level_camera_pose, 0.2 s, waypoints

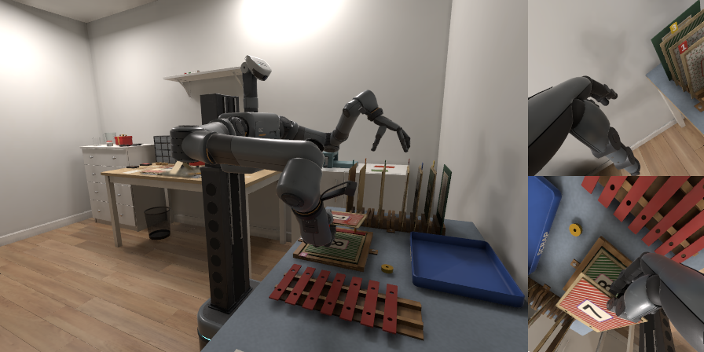R 155 249 637, 44 17 88, -6 99 -16, 0, tips 17 39 123, 24 54 125, 6 54 124, -14 43 56. L 503 115 1097, 0 100 0, -89 0 46, 96, tips 17 13 122, 29 -106 123, 6 -107 125, -18 -107 121. Base. Camera 348, -1 19 98, 100 3 0
R539562409544517588494599484000t500500500i500500500m500500500r500500500 L626529524500600500411500546096t500500500i500500500m500500500r500500500 B500500500

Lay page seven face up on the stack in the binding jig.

R539563409543517589493599485000t504523490i499485493m500490495
